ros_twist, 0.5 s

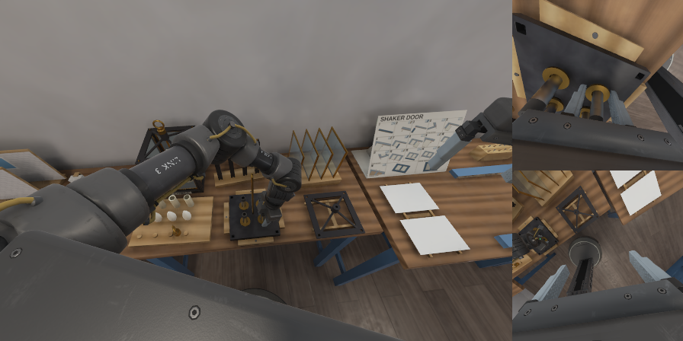R 428 -308 506, 0 0 -100, 0 -100 0, 110. L 444 70 43, -12 22 -97, -88 -48 0, 41. Base. Head 14 52. Camera 123 19 774, 60 15 -79, 25 -97 0

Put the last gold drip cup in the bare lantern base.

right_twist: {linear: {x: 0.000, y: 0.000, z: 0.000}, angular: {x: 0.00, y: 0.00, z: 0.00}}
right_gripper: {position: 0.110}
left_twist: {linear: {x: -0.001, y: 0.001, z: -0.008}, angular: {x: 0.00, y: 0.00, z: 0.00}}
left_gripper: {position: 0.054}
cmd_vel: {linear: {x: 0.000, y: 0.000}, angular: {z: 0.000}}
head: {pan: 0.00, tilt: 0.00}
